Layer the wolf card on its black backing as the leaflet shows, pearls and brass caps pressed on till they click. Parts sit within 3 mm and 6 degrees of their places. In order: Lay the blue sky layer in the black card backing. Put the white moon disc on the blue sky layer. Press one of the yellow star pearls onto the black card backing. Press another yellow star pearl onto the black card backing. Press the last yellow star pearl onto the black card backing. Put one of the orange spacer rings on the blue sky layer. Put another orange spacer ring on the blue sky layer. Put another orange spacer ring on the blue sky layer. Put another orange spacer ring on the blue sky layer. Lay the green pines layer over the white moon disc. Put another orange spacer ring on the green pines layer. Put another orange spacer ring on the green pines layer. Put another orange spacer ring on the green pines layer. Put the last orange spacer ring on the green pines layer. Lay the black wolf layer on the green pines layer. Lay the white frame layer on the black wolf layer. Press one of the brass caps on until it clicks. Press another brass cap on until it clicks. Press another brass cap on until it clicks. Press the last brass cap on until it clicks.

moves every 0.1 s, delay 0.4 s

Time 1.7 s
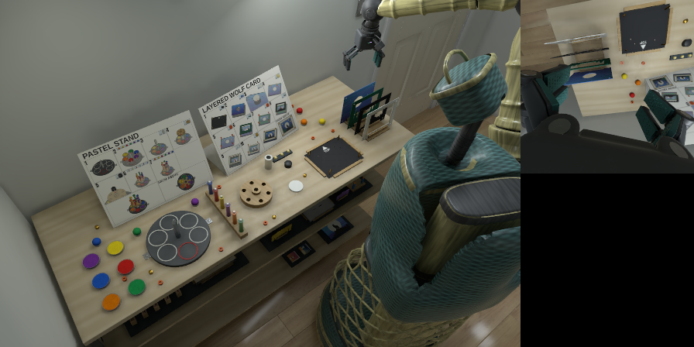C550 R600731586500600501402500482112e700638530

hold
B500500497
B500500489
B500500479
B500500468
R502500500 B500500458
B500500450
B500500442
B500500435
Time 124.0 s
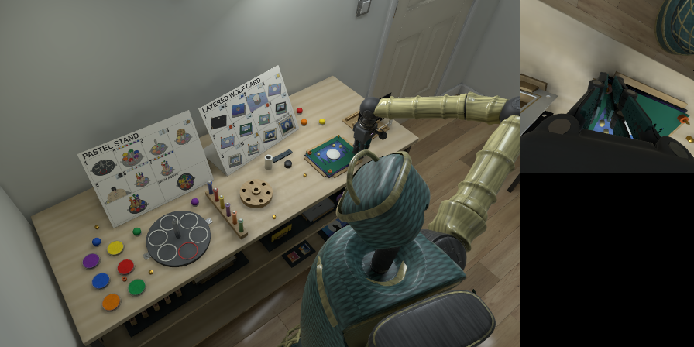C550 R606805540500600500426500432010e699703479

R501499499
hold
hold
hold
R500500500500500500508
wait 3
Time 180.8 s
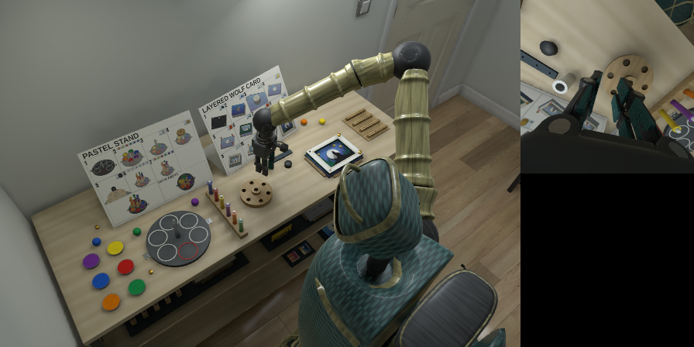C550 R505785501500600500443500418028e612673505

hold
R496498493
R490496485
R481492473e479490494
R474489462e471487491
R470488455500499500500e465484487
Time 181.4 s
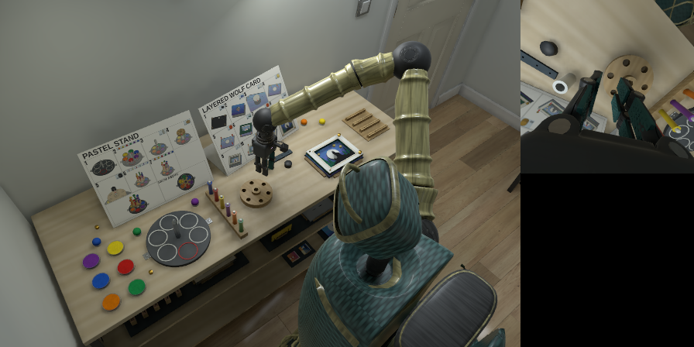C550 R505785500500600500443500418028e612673505

R467487452e461484484
R466486451e460485483
R466486450e460486481
R466487450499499500500e460487480
R466488451e460489479
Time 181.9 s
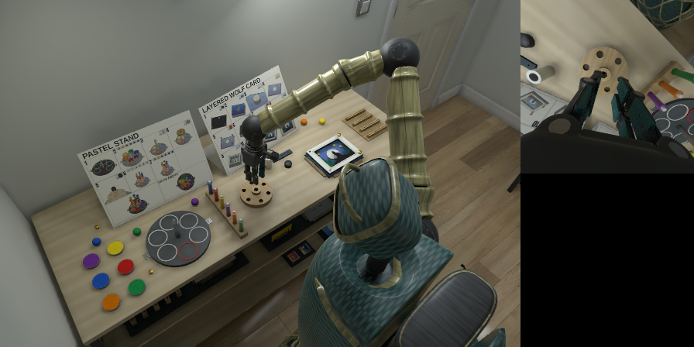C550 R494780484500600501443501418028e599667500

R463491452e458492478
R461496453500499501500e455496478
R458502457e452501478
R455508460e449506478
R453515464e447512478
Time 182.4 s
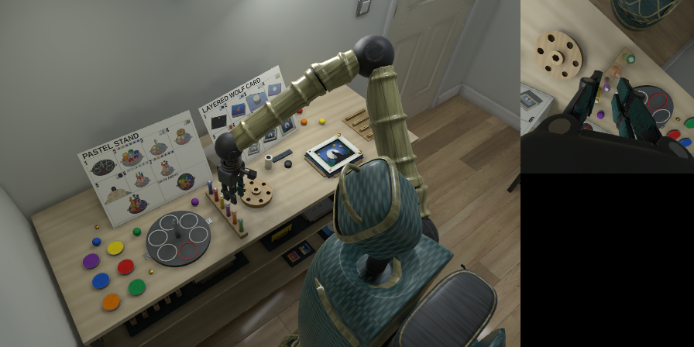C550 R476773457501600500444501417028e576658488

R452520467499499501500e447516479
R452523469e448520479
R452524471e450523478
R452525471500499501500e451526476
R451525472e453528475
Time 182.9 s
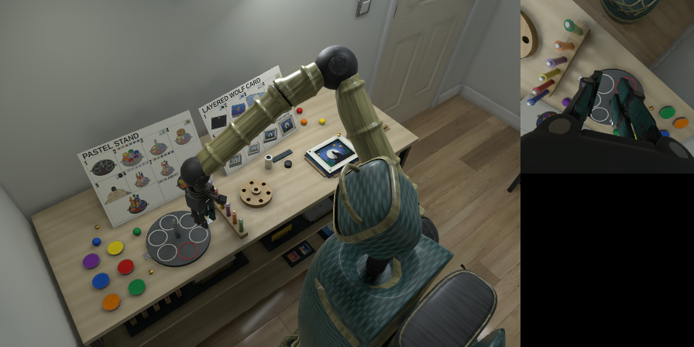C550 R452775433501600501445501417028e548660475

R452524472e456529475
R455524474e460529475
R463524479e467527478
R473523485500499501500
R484518492
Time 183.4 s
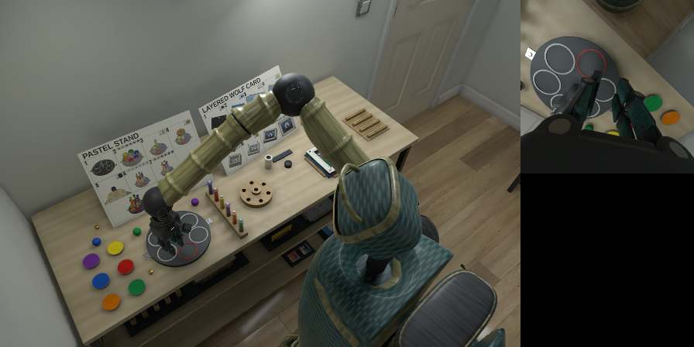C550 R426789416501600500446501416028e520673462

R493513498
R498507501
R500502501
hold
hold
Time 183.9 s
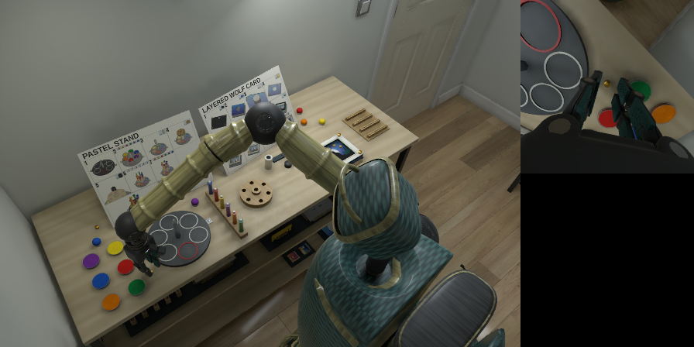C550 R409801405501600500447501415028e504687451

hold
hold
R501500501
hold
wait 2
R500507500500500500494
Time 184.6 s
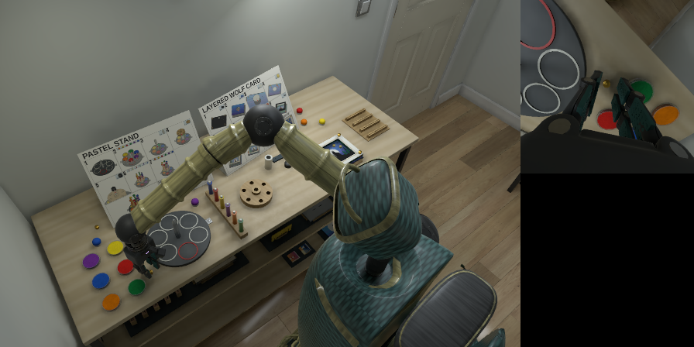C550 R408803405500600500447500415028e503688451

R500513500
R500513500
R500510500e497507502
R500506500
R500503500500500501484
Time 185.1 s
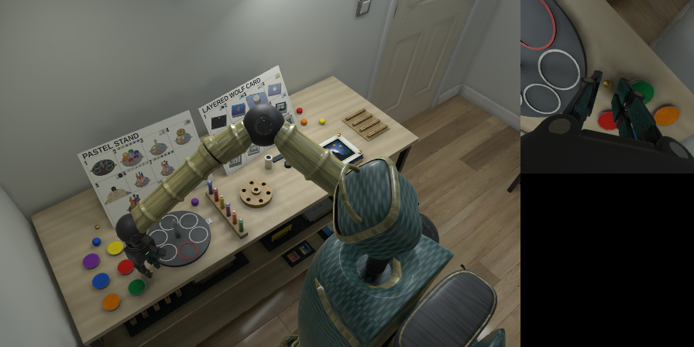C550 R408804405500600500447500415025e503688451

R500501500
R500500500500500500500
hold
R500498500
R502491501
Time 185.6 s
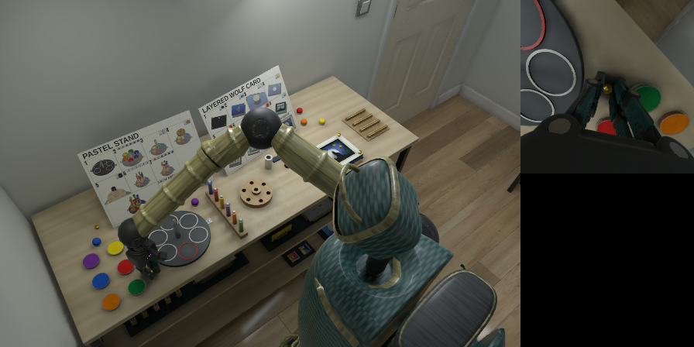C550 R408809405500600500447500415010e502691451

R507484504
R520477514500502500500e520479514
R535474524500503500500e532471523
R545474531500503500500e541468528
R550477533500503499500e545469529
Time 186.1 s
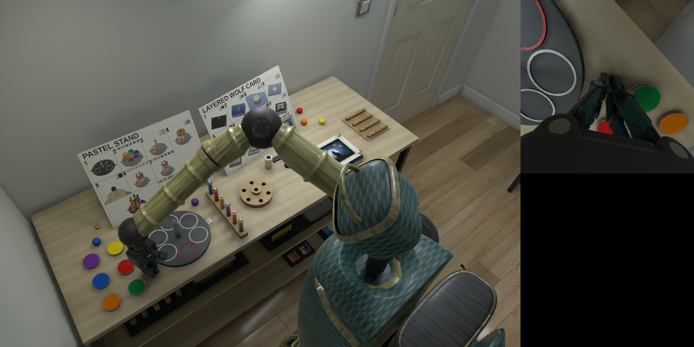C550 R408807406500600500447500415008e502690451

R551478535500504499500e547471528
R551479535500504499500e549473527
R552479535500503499500e551475525
R552479535500503499500e553477524
R551478535500504499500e555481523
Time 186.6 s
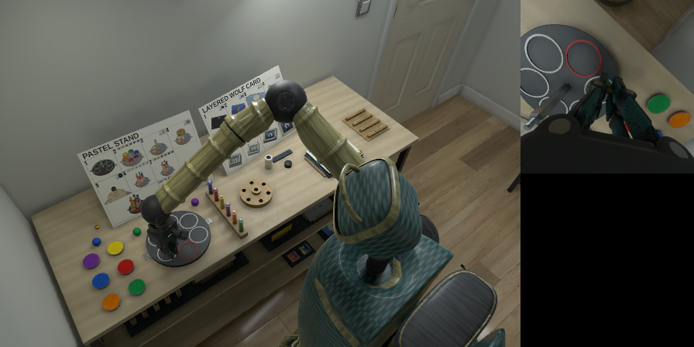C550 R427795419499600500443500418008e520674463

R551478535500504499500e558483521
R552479535500504498500e559486519
R551480535500503498500e560488517
R550483537500503499500e561492517
R550486539500504499500e562496516
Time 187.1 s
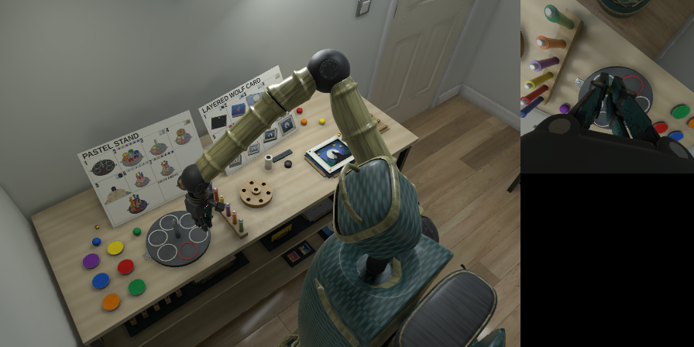C550 R455783438499600500437499422008e550660477

R550492543500504499500e560501516
R548498545500504499500e557507516
R545505546500504499500e552511515
R542511548500504499500e548515514
R540514549501503499500e544517514
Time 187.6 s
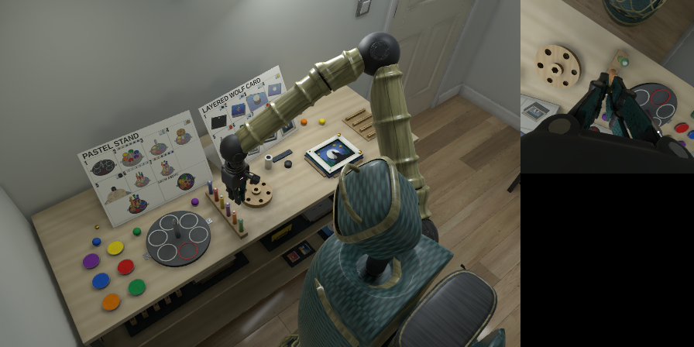C550 R483773459499600500432499426008e584655487

R540516550501503499500e543519513
R540516550501504499500e542520511
R540516550501504499500e541521509
R540516550501504499500e539521507
R540516549501503499500e538522506
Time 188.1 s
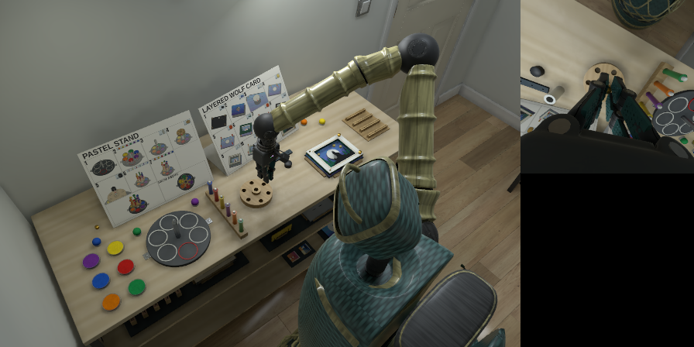C550 R507776485499600500427499431008e613662496

R540517549501503499500e536523505
R540517550500504499500e534523504
R539516550500504499500e531523503
R538516548501503499500e528522502
R533517541502503499500e521519502
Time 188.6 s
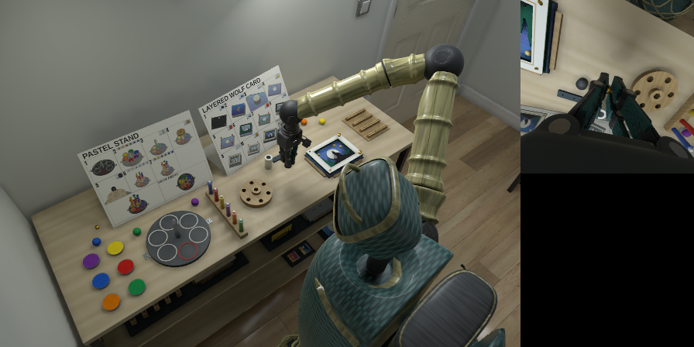C550 R529784512499600500423499436008e637674502

R525517531501503499500
R515516519
R507513508
R502507502
hold
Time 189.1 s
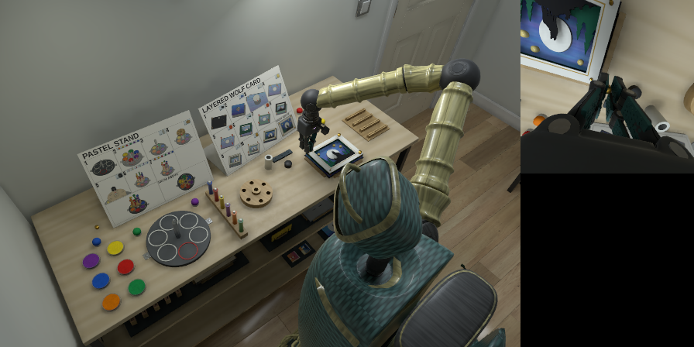C550 R549794538499600499419499441008e654687504

R500500500
hold
hold
R499503499
R499506498
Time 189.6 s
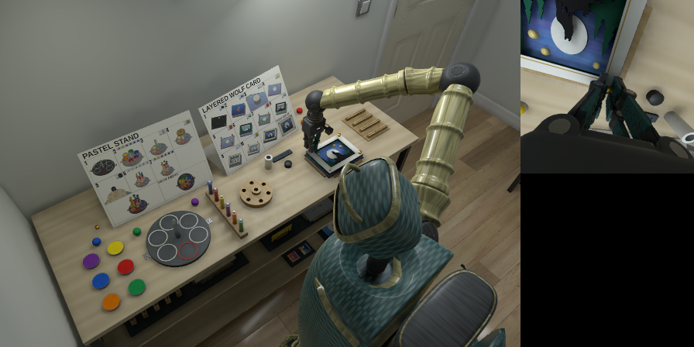C550 R554799543500600500418500442008e655690505

R499508498
R499509499
R500512499e499505503
R500513499e500506503
R500512498e500506503
R500508499
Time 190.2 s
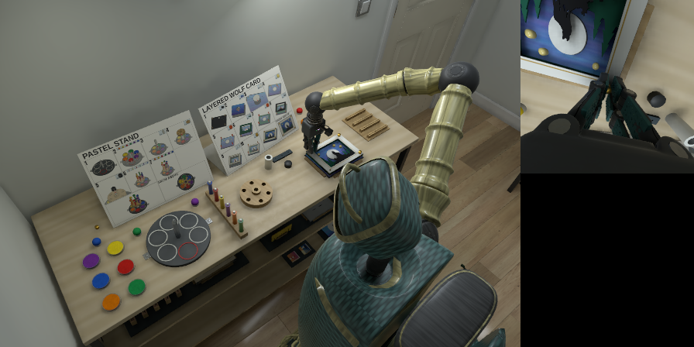C550 R553801543500600500418500442008e654690505

R500502499
R500498499
R500497499
hold
hold
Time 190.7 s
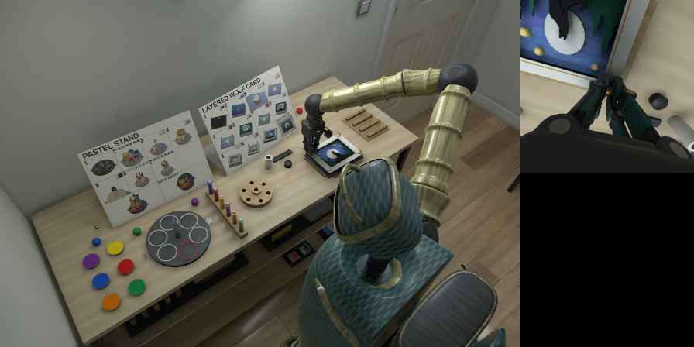C550 R553803543500600500418500442008e654691506

hold
hold
hold
hold
R499499499
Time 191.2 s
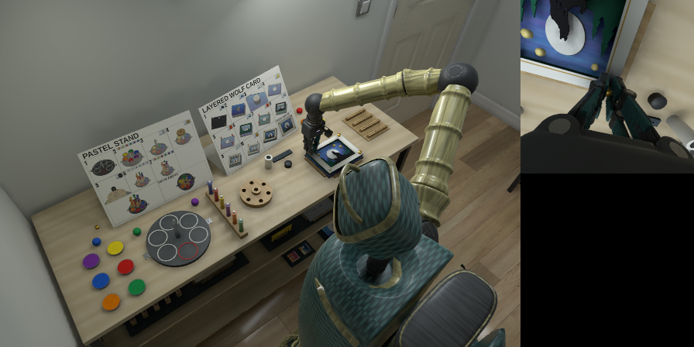C550 R553802543500600500418500442008e654691505

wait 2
R500500499
hold
R500501499
R499503499
R499506500
R500507500
R500507500
hold
R500505500
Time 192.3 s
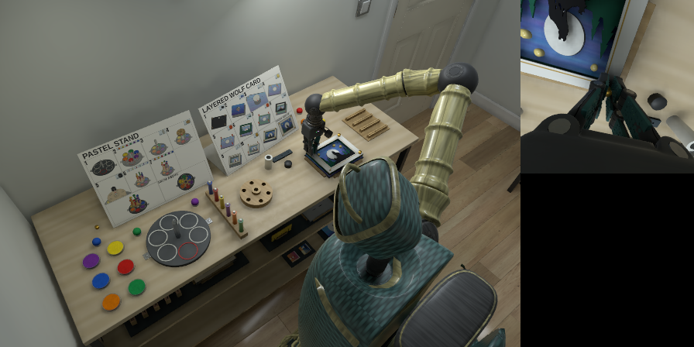C550 R553803542500600500418500442008e654691506

R500502500
R500499500
R500497500
R500496499
hold
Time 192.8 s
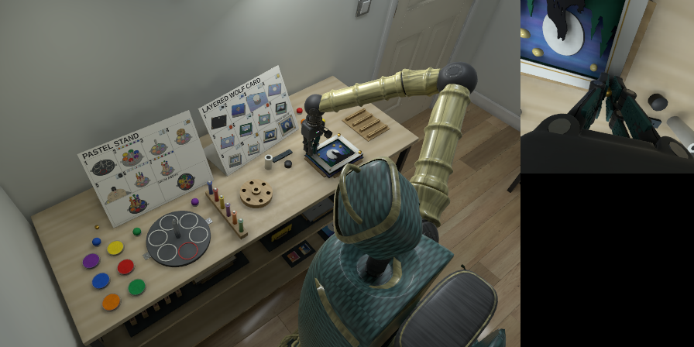C550 R553803542500600500418500442008e653691506

hold
hold
hold
R499501499
hold
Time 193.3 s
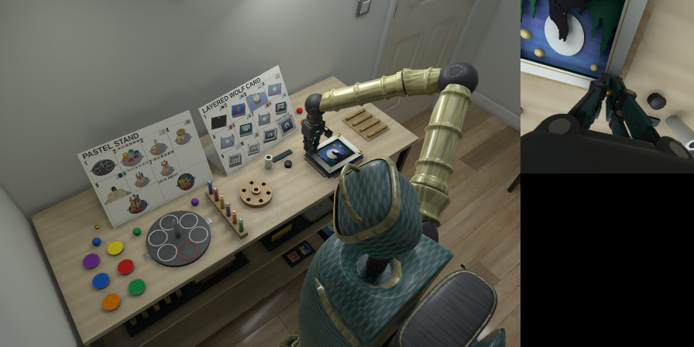C550 R553802542500600500418500442008e654690505

R499500499500500500505
hold
hold
hold
hold
hold
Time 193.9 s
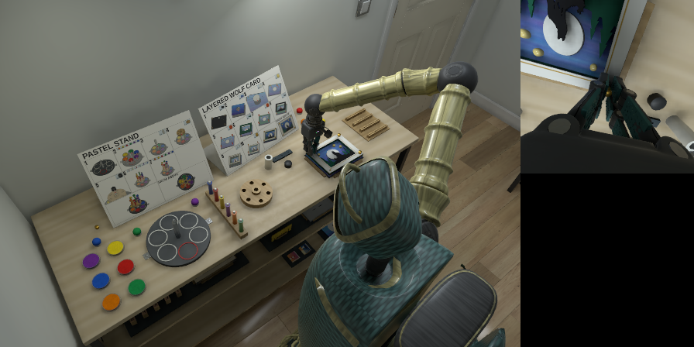C550 R553803542500600500418500442012e653690505

R500498499
R500497499e504502500
hold
R500499500
hold
R499499499500500500493
hold
R500500500
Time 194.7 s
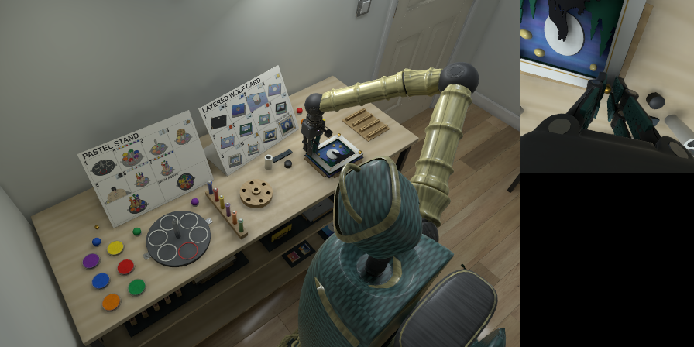C550 R553802542500600500418500442013e654691505

R500500500
R500501499
R500504499
R500506499
R500508500
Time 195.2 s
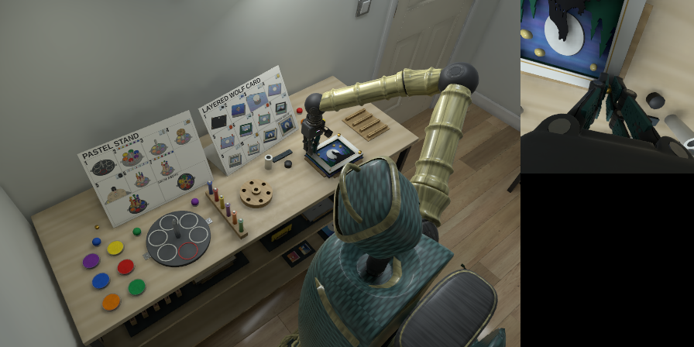C550 R553802542500600500418500442008e654691505

R500509500500500500500
hold
R500505500
R500500500
R500498499
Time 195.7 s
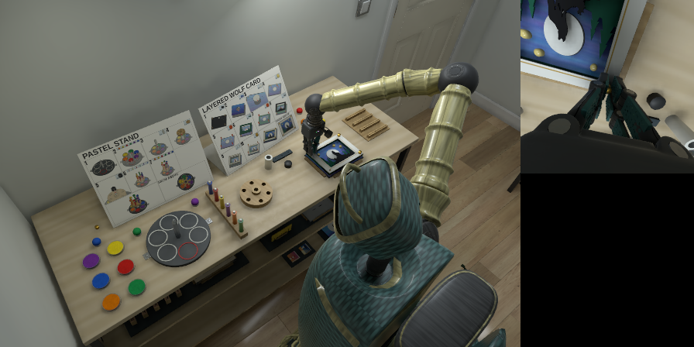C550 R553802542500600500418500442008e654691506

R500497499
hold
hold
R499499500
hold
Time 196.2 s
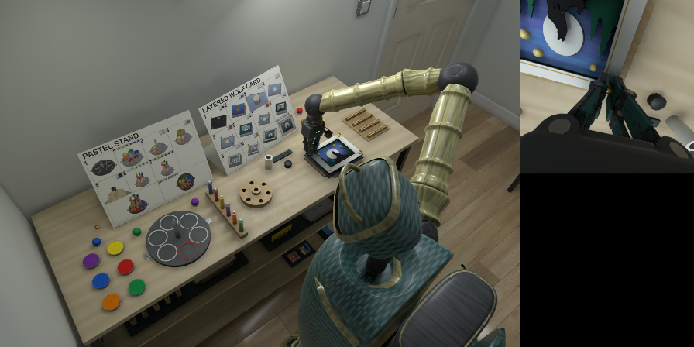C550 R553803542500600500418500442008e654691505

hold
hold
R499499500
hold
hold
R499499500500500500509
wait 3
R499495499
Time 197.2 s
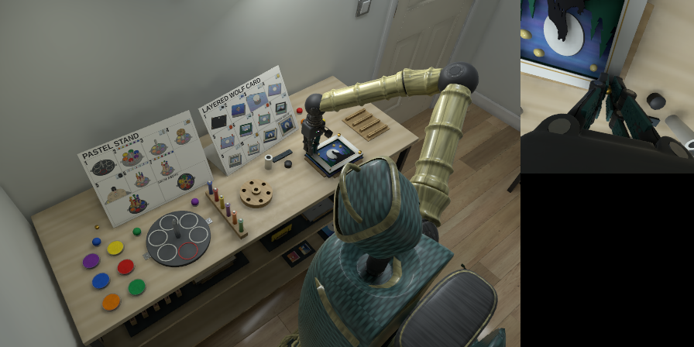C550 R553802542500600500418500442008e654690505

R497488498e502497497
R489478496501503500511e495492497
R476469492500506500500e484482497
R464464488500508499500e471474497
R456465485500510499500e463472497
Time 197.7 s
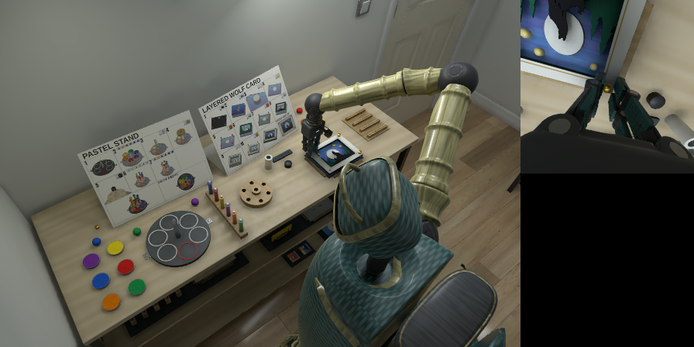C550 R553801542500600500418500442017e654690505

R457469485500511500500e464475497
R465475488500509500500e470480496
R475482492500506500500
R483488495500504501500
R491493497
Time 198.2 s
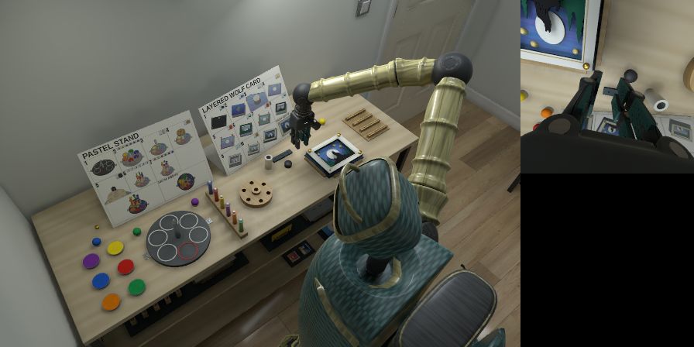C550 R538785537500600500412500453028e643680503

R497497499
hold
hold
R500500499
hold
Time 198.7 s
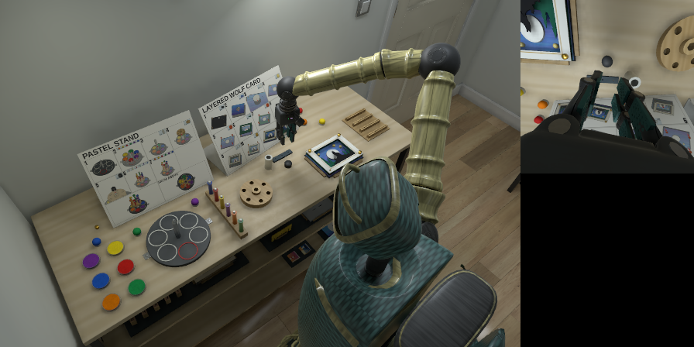C550 R525776533500600501407500463028e632672501

R500500499
R500501499
hold
hold
hold
B500500503
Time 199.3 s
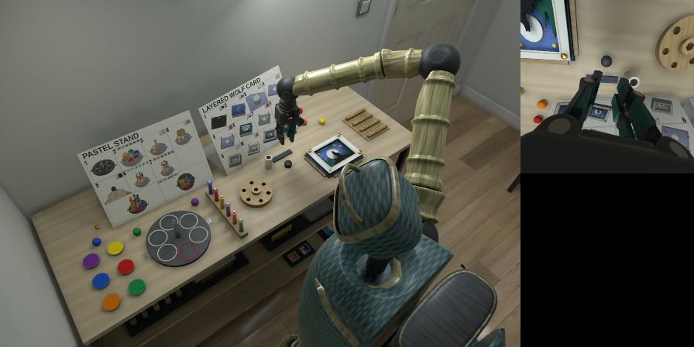C550 R525776533500600501407500463028e632672501

B500500512
B500500525
R498500499 B500500538
B500500549
R498499499 B500500559
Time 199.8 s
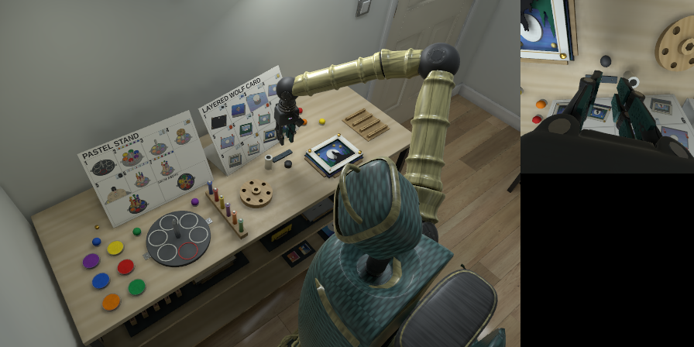C550 R524776532499600500408500462028e631672501

B500500566
B500500571
R499500499 B500500574
B500500574
B500500572
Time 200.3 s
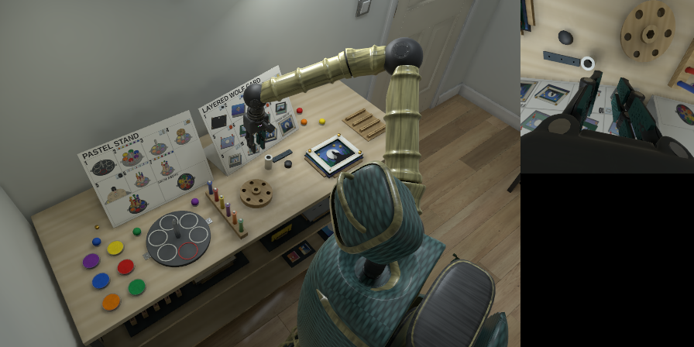C550 R492776520499600500416500446028e607672508

B500500567
R501499499 B500500559
B500500549
R501499500 B500500538
B500500526
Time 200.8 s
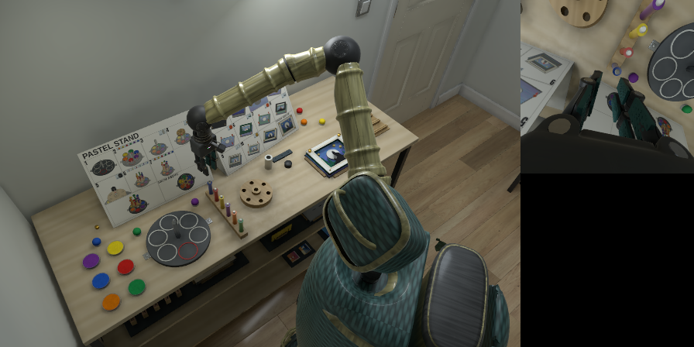C550 R448776490500600500434500425028e561672510

R501499501 B500500513
R502500502
R502500501
hold
hold
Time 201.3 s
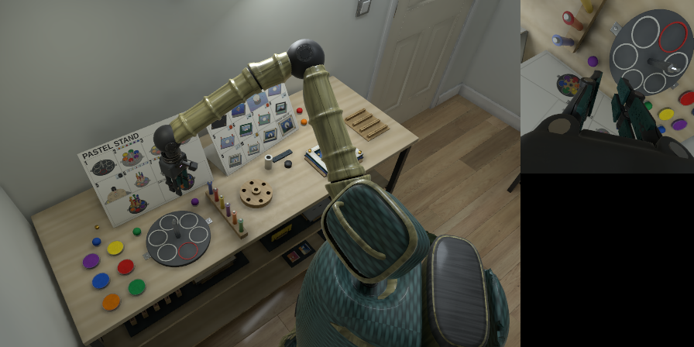C550 R428776469500600500446500416028e534672506

R493500496500501500500 B500500500
R485501492500502500500
R471502484500503500500
R459502478500504500500e458499478
R450503474500505500500e451502474
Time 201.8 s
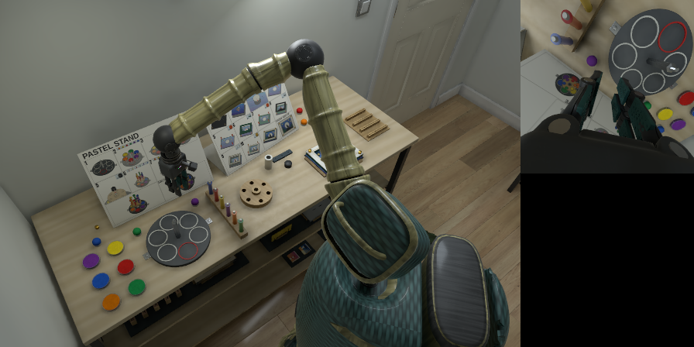C550 R428776470499600500446500416028e534672506

R446503473500506500500e448504470
R445503472500506500500e449506468
R445503472500506501500e451510468
R444503475500506501500e453514468
R442504480500506501500e453518468
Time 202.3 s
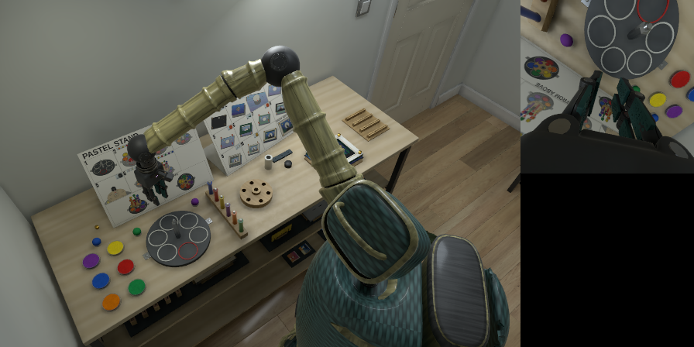C550 R408777459500600500440500420028e515671495

R440504489500506501500e455523469
R440504498500505501500e458529472
R445508508501504501500e462534477
R452515513501503502500
R467526512500502502500
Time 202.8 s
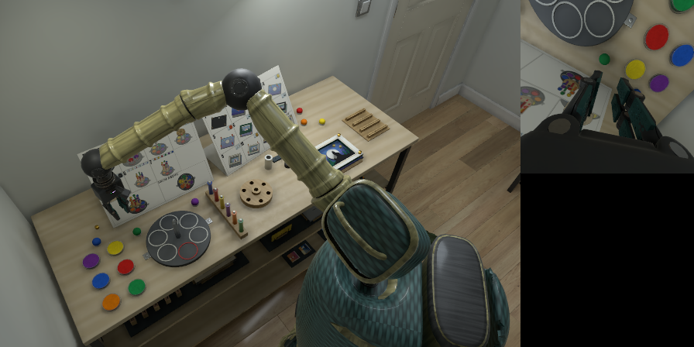C550 R380779446501600500432501427028e487678477

R482535508
R492537504
R497534501e494517502
R500526501e496513503
R501516501e498507502
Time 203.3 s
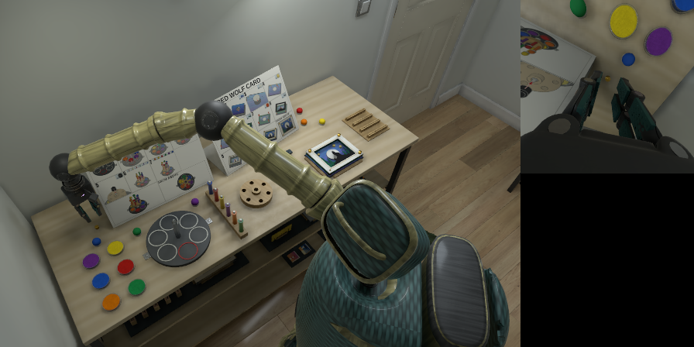C550 R352788449501600499427500432028e467696465

R501507500e499503501
Re500500501
hold
hold
R499506500500501500494
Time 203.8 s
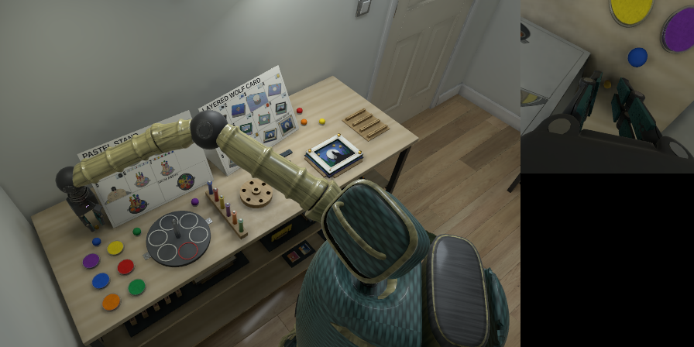C550 R351803450500600500427500432028e463705464

R498513500
R498514500
R499510501
R500506501
R500503500500500500484
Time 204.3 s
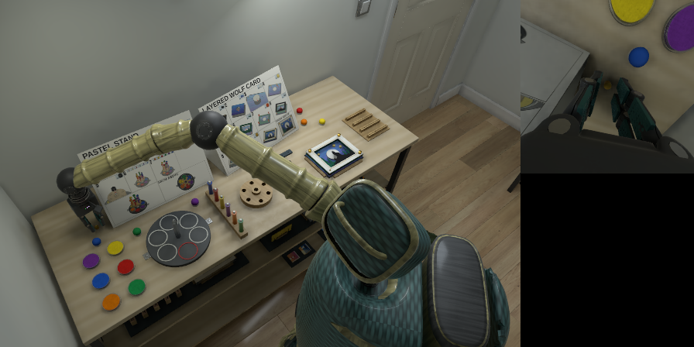C550 R351804450500600500426500433023e463705464

hold
hold
hold
R501498500
R502492499
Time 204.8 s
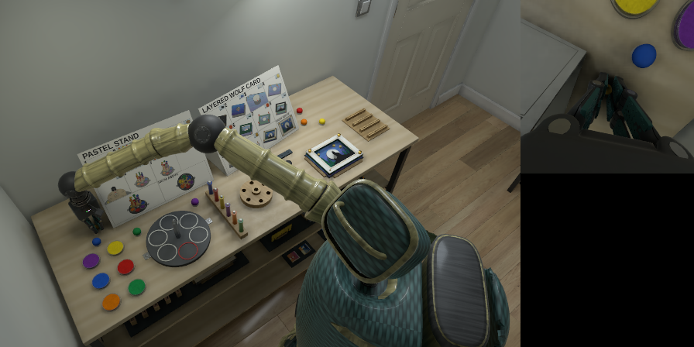C550 R350809450500600500426500433008e462709464

R506484497
R519474491501499500500e516474509
R533467486500498500500
R546466486500497500500
R553470490500497500500e539456521
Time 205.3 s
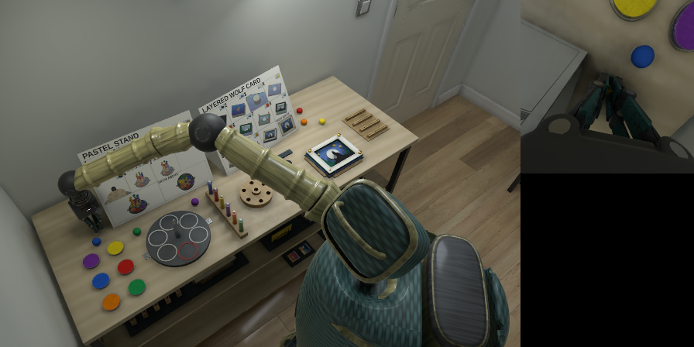C550 R350808450500600500426500433008e462707464

R556474499500496499500e543463526
R557477511499496499500e546468529
R558480519499496499500e549474532
R557482523499495498500e550480532
R555483526500495498500e551484531
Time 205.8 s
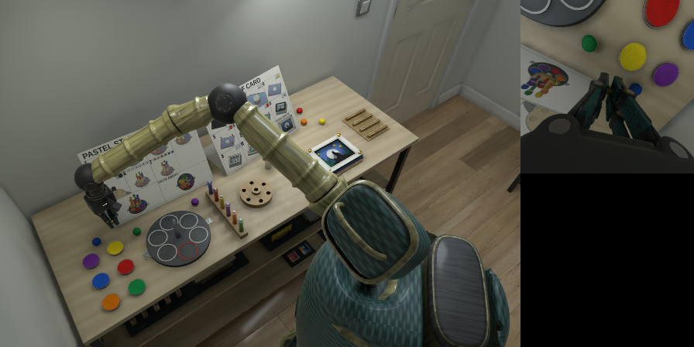C550 R373791445499600501429500429008e477687472

R552484526500495499500e551488530
R545486522500496499500e545492525
R537489518500497498500
R525493512500498498500
R515495507500499499500
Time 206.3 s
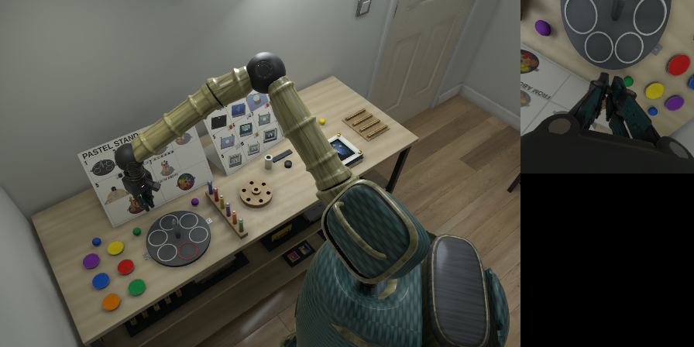C550 R404780457499600500436500423008e505673489

R507497503
hold
hold
hold
R500500500
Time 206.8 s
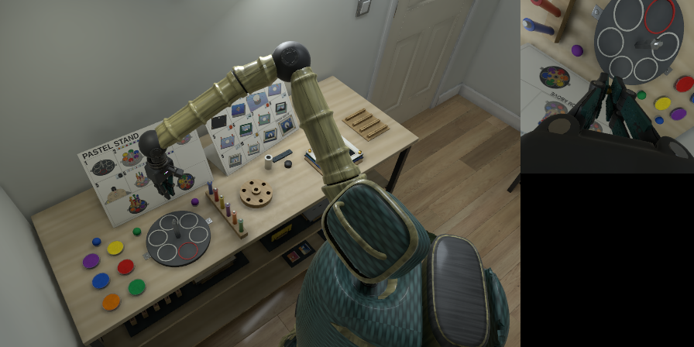C550 R419776464499600500439500421008e523670499

hold
R499500500
hold
hold
hold
B500500497
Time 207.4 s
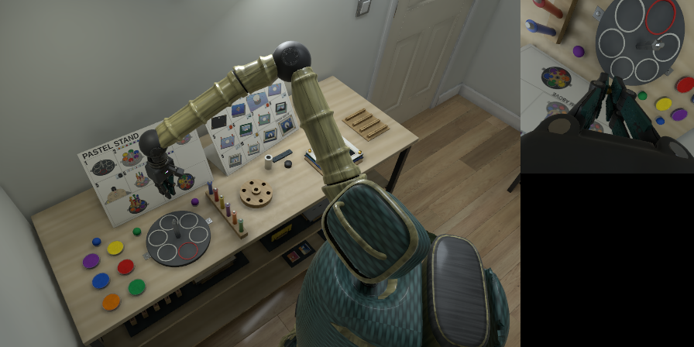C550 R419776465500600500439500421008e523670499

B500500489
B500500477
R501499501 B500500464
R502499502 B500500453
B500500444
B500500436
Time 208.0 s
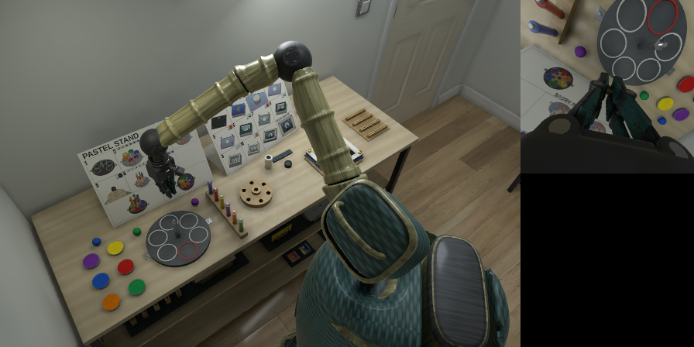C550 R420776467500600500438500421008e525670499

R501500500 B500500430
B500500426
B500500425
R500499499 B500500425
B500500427
